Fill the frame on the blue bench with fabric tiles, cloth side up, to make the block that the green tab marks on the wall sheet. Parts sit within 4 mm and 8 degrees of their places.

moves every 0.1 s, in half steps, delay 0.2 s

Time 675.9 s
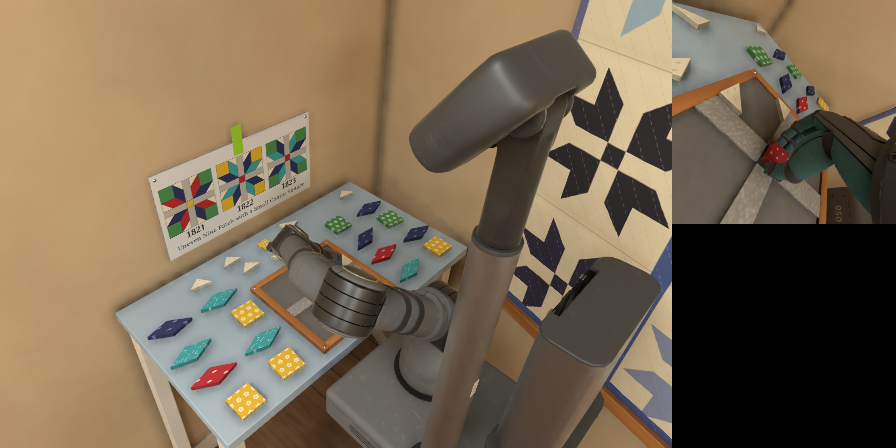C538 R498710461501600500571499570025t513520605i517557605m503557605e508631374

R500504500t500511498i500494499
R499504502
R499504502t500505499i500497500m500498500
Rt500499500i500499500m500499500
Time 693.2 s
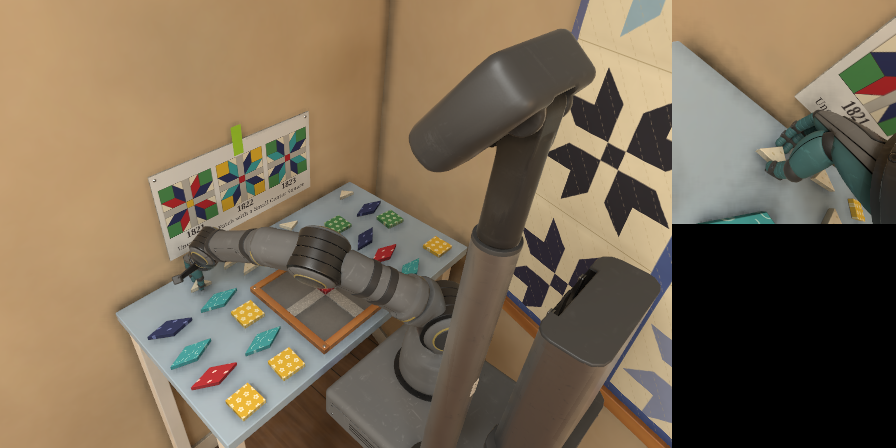C538 R421714464500600500443500582021t513522605i518556605m504556606e496636402

Rt500505499i500498499m500499499
Rt501510497i500496498m500498498
Rm500497498
Ri500494499m500495499
Rt500508498m500495499
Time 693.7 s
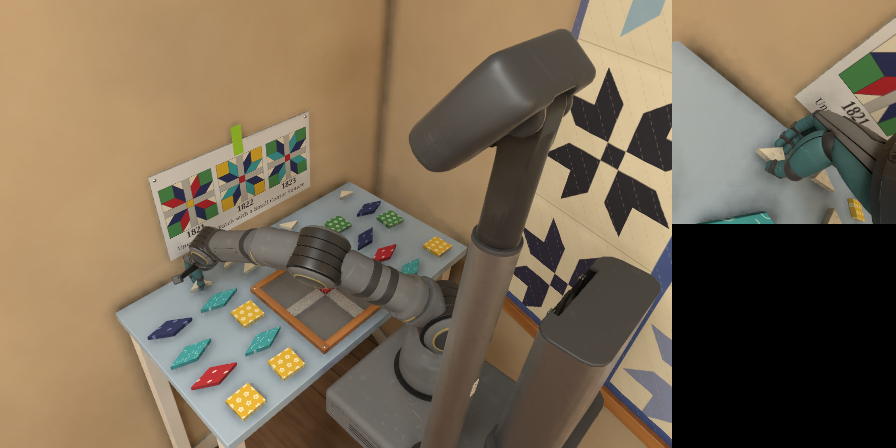C538 R421714464500600500443500582019t513523605i518554605m504554606e497636402

hold
hold
hold
R500488500
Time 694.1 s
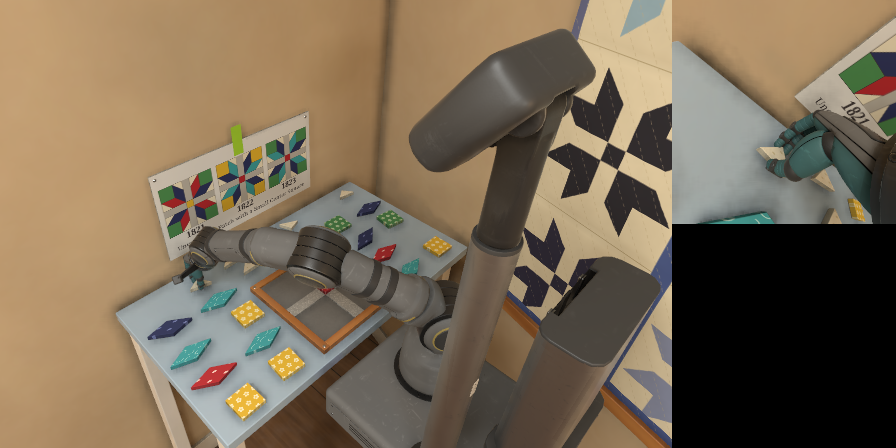C538 R421714464500600500443500582017t513524604i518553605m503554606e496636402

R503474500
R508456499500492500500
R515448498500482500500
R524458494499470502500
R531476492497462500500
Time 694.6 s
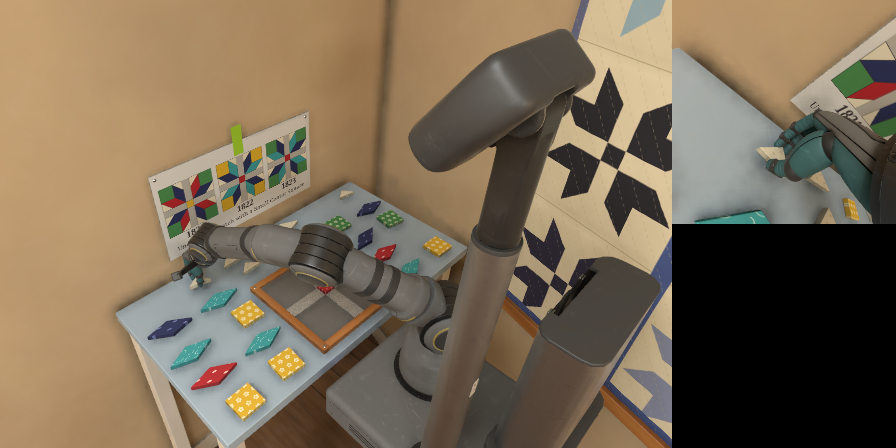C538 R421711464500600500442500582017t513524604i518553605m503554606e498634402

R533492492498456499500
R533496492500454500500
R533498492500454500500
R533498492499456502500
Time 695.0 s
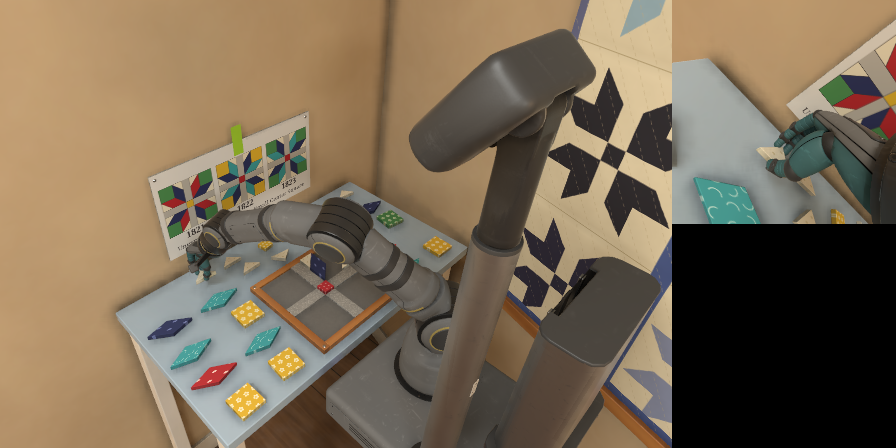C538 R426705463500600500426500568017t513524604i518553605m503554606e506624407

R533498492499456502500
R533498492500454500500
R533498492500454500500
R535498491498454499500
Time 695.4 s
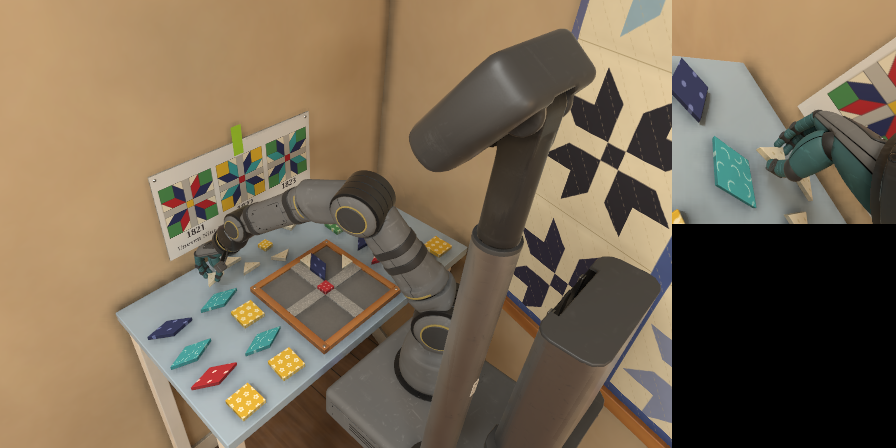C538 R432706461500600500410500544017t513524604i518553605m503554606e515619417

R536498492497456500500e540496543
R533498492497454500500
R533500492499454502500
R533500492500454500500
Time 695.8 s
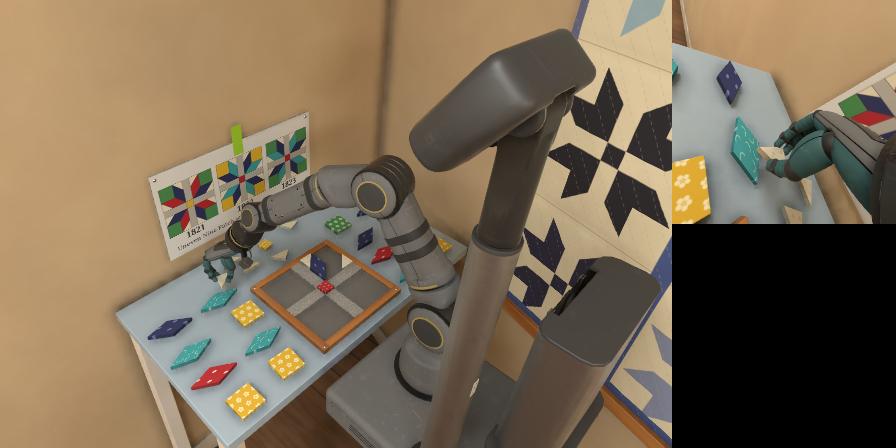C538 R438705459500600500402500518017t513524604i518553605m503554606e524617426

R533500492500456500500
R533500492498456499500
R533500492498456499500
R535500493500454500500
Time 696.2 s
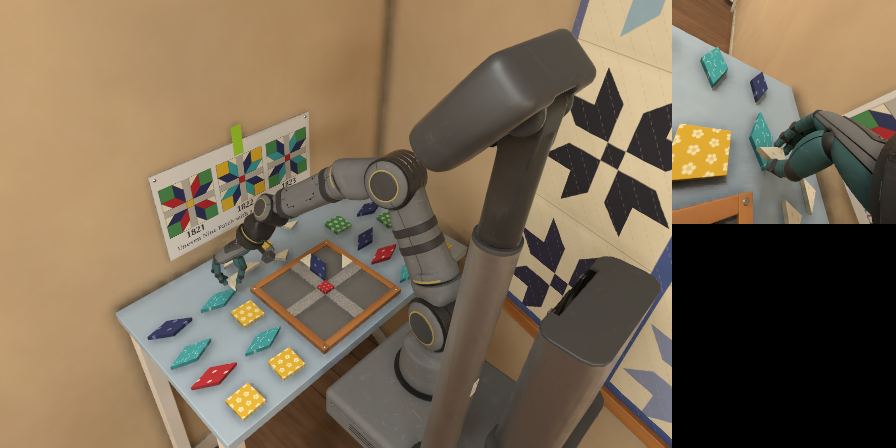C538 R444705457500600500401500489017t513524604i518553605m503554606e529617432

R535500491500454500500
R535500491500456500500
R533500492498456499500
R533498492498456499500
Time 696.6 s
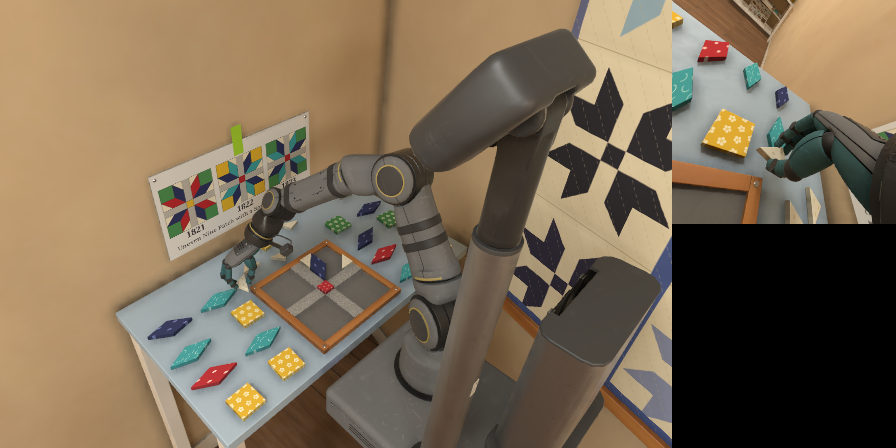C538 R450705455500600500408500462017t513524604i518553605m503554606e532618436

R533498492498456499500
R535500491500454500500
R533500492500454500500
R533500492500456500500
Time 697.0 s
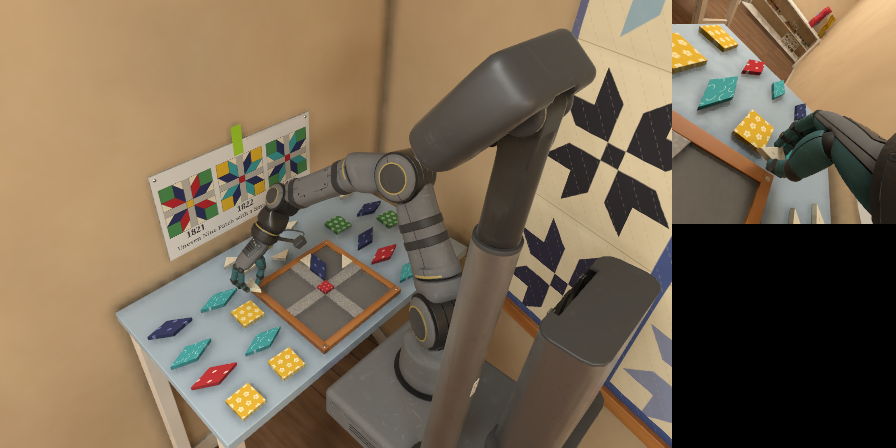C538 R456705454500600500422500438017t513524604i518553605m503554606e534619438

R533500492498456499500
R535500491498456499500
R533500492498456499500
R535500491500456500500t499508498i499495498m501495498
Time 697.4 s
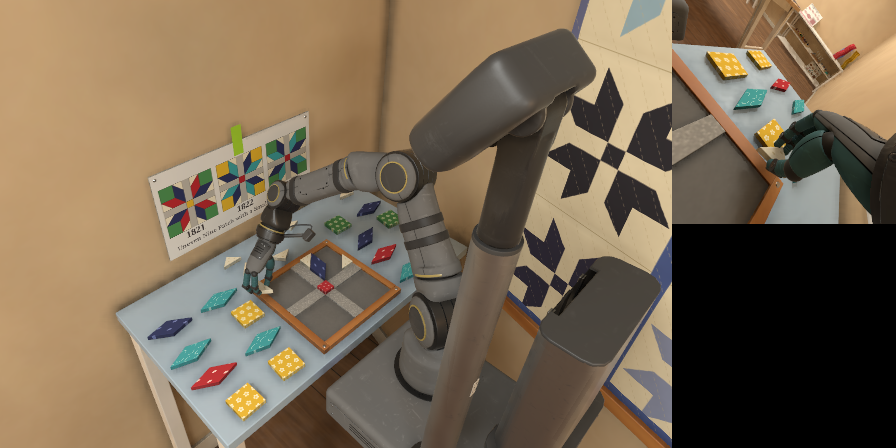C538 R462705452500600500442500419017t513524604i518553605m503554606e534621440

R533500492500456500500
R532498491500454500500
R532498491498456499500
R532500491498458499500
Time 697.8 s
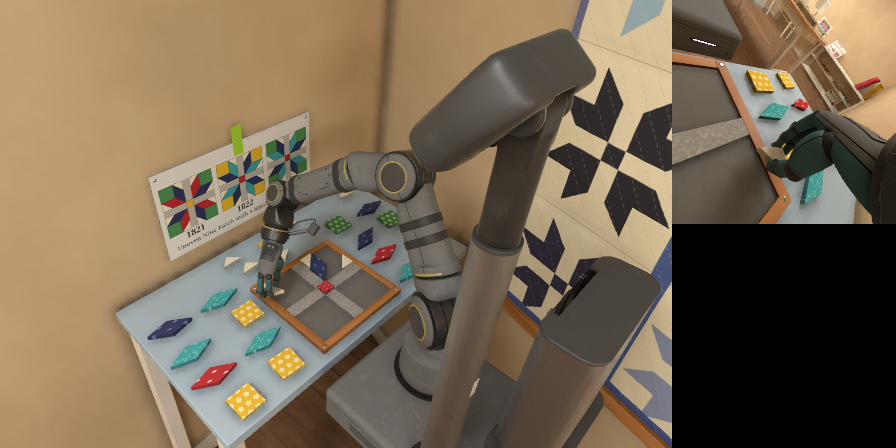C538 R468705450500600500467500406017t513524604i518553605m503554606e534622442

R528504492500462500500
R524506494500468500500
R517510496500478500500
R511512496500486500500
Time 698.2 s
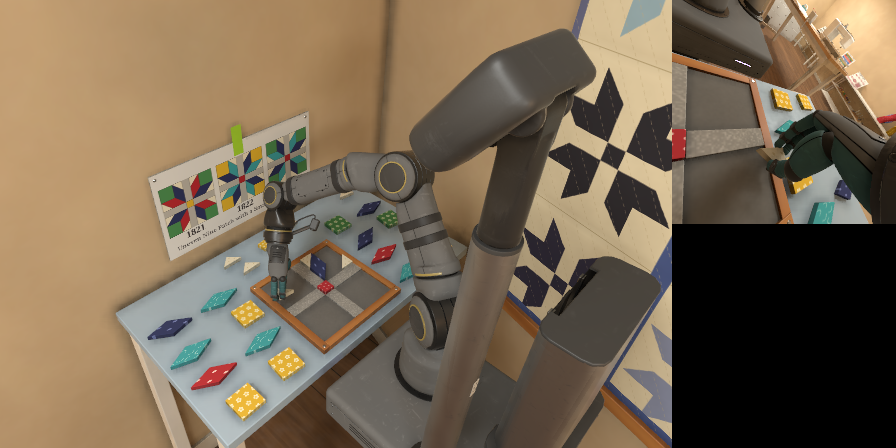C538 R474706448500600500493500400017t512524604i518553605m504554606e534622442

hold
hold
hold
hold
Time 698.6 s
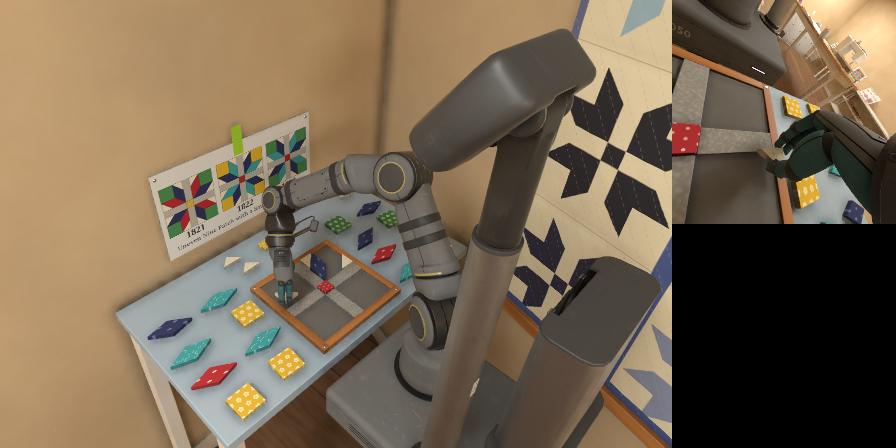C538 R476707448499600500504500400017t512524604i518553605m504554606e533623443

R502502501501500498500
R503506500
R503510500
R503510500
R502510501
